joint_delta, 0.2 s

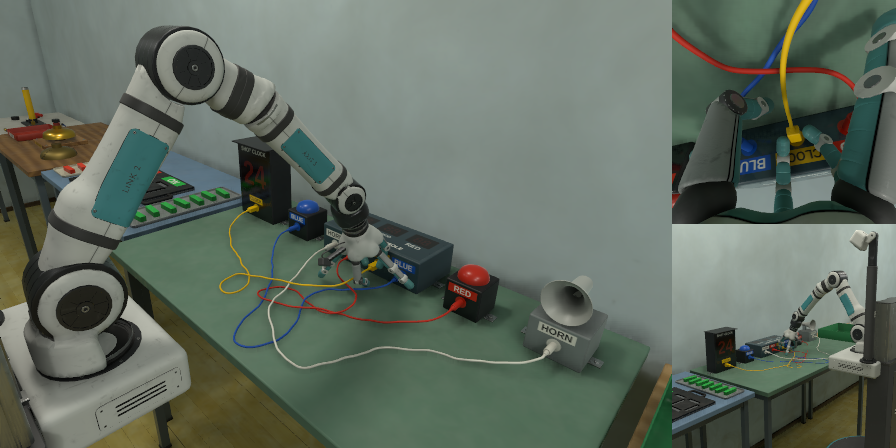R joints 7 26 109 14 20 -41, 666 -49 38, 42 3 -91, 84 37 40, 47, tips 0 -33 147, 112 -37 129, 20 27 146, -17 22 145, -110 -36 132. Torso joints 562. Base. Camera -67 -647 582, 65 64 -41, 70 -71 2

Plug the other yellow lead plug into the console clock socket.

R499498498495504503510t500500500i500500501m500500500r494516502l496499496 B500500500
